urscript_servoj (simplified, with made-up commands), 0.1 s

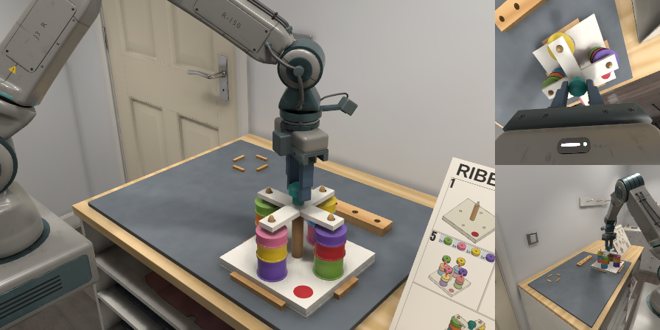R joints 17 35 -32 96 21 56 -34, 464 -345 177, -1 0 -100, -38 -92 0, 34. Torso joints 575. Base. Camera -144 -839 597, 63 65 -43, 71 -71 -3
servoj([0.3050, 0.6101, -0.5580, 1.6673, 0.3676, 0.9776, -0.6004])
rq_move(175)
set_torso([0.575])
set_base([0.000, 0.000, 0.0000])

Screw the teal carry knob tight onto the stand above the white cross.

servoj([0.2105, 0.6461, -0.6931, 1.6722, 0.4625, 0.9909, -0.1737])
rq_move(197)
set_base([0.000, 0.000, 0.0005])
